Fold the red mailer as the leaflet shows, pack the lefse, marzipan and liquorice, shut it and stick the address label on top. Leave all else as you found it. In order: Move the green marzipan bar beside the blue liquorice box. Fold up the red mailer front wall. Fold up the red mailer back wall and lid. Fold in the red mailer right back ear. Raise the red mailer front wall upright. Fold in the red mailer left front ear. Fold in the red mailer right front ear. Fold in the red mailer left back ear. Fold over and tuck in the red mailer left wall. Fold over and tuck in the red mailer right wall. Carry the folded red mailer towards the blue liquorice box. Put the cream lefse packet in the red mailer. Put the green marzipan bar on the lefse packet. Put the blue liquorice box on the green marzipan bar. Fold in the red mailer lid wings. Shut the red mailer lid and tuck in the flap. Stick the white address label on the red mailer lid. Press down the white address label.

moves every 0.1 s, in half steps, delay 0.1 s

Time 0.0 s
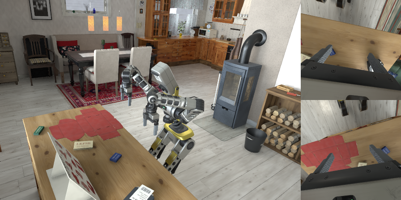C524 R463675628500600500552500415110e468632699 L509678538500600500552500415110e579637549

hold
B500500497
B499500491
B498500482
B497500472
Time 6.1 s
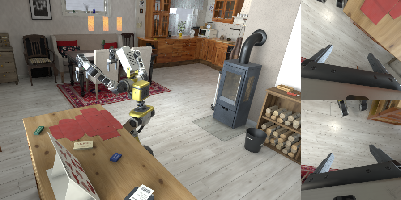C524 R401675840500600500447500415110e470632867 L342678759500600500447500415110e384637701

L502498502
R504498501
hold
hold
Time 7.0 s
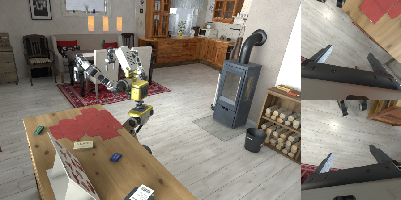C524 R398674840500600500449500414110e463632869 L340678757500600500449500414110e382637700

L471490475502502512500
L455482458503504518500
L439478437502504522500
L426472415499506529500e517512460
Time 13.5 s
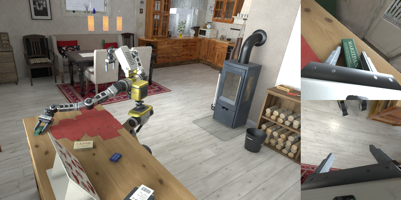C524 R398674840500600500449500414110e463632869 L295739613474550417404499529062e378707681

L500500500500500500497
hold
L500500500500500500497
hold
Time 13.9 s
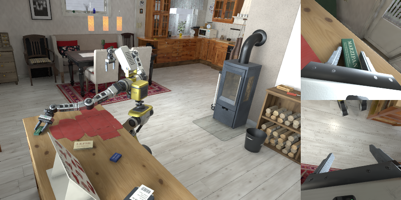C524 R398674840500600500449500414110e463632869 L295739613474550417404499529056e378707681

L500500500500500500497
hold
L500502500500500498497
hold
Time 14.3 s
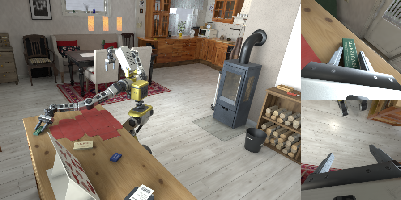C524 R398674840500600500449500414110e463632869 L295738613474550417404499529050e378707681

L500500500500500500497
hold
L500500500500500500497
hold
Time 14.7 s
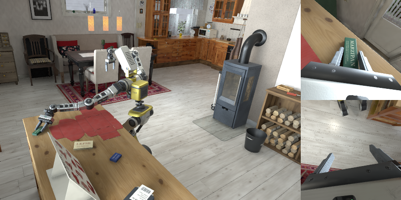C524 R398674840500600500449500414110e463632869 L295739613475550417404500529045e377707681

L500500500500502500497
hold
L500500500500500500497
hold
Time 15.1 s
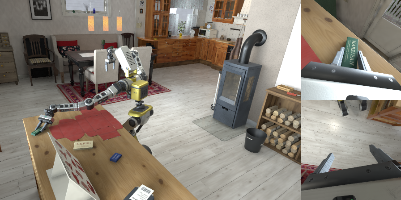C524 R398674840500600500449500414110e463632869 L295739613474550418405500530040e378707680

hold
L500498500
L500492500
L500480500
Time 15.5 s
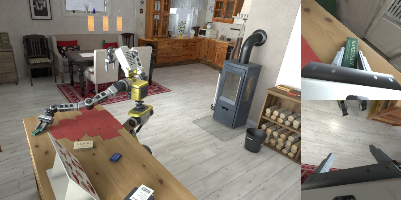C524 R398674840500600500449500414110e463632869 L295739613474550418405500530040e378707681

L500452500
L500432498
L502450500
L500482500
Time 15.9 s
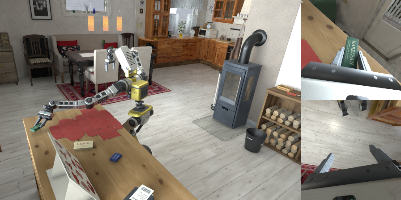C524 R398674840500600500449500414110e463632869 L295728613474550417405500530040e378704679

hold
hold
L500498500
R500490500e500492500 L500490500e502494500
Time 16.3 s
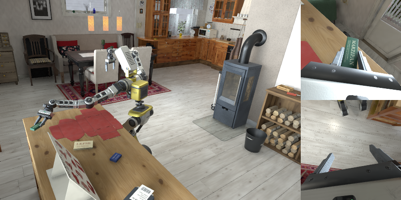C524 R398674840500600500449500414110e463632869 L295727613474550418405500530040e378703679

R500476500e500476500 L500476500e502478500
R500460500e500462500 L500462500e502464498
R500450500e500456498 L502450500e502456498
R500450500e500456498 L500448500e502456498
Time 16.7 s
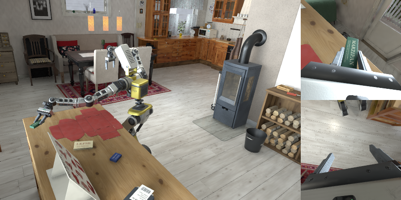C524 R398668840500600500449500414110e463627868 L295721613474550418405500530040e378699678

R500458500e500458500 L500456500e500458500
R500460500e500460500 L500460500e500460500
R500462500e500460500 L500462500e500462500
R500462500e500460500 L500460500e502462500
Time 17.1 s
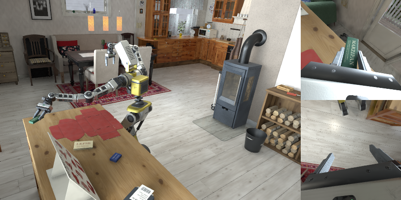C524 R398658840500600500449500414110e463618868 L295711613474550418405500530040e378689678

R500468500e500462502 L500468502e502462500
R500482500e501470504 L500482500e500472500
Re501488504 L500494500
hold
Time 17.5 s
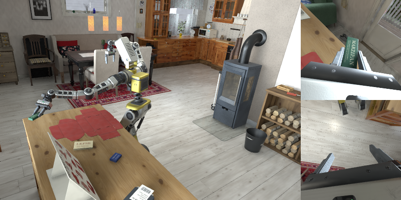C524 R398653840500600500449500414110e463610868 L295706613474550418405500530040e378682678

hold
hold
L500498502
L502500520498508502500
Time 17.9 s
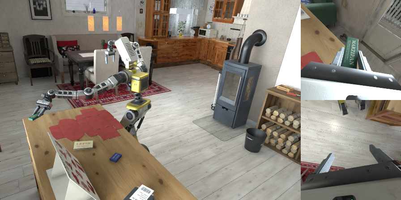C524 R398653840500600500449500414110e463610869 L295706613474550418405500530040e378682678

L504502540498516502500e547480448
R502498500 L504500552500520500500e548450446
L503502556500520500500e534422457
L501504565500524500500e522392469
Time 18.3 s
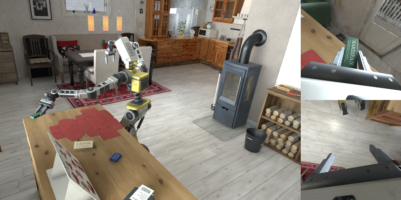C524 R398653840500600500449500414110e463610869 L295706622464549421409499541040e386677670

L504508583502530498500e515368491
L509510596502534498500e511380504
L513516609502538498500e512414508
L512514622502544500500
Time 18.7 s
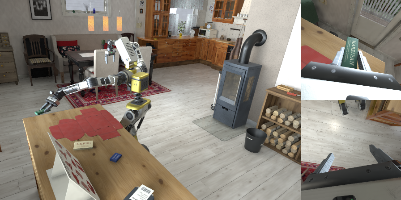C524 R398653840500600500449500414110e463610869 L297708640448549431420500560040e390653667

L512514632502548500500
L512512636500550500500
L512510636500550500500
L510510637500548500500
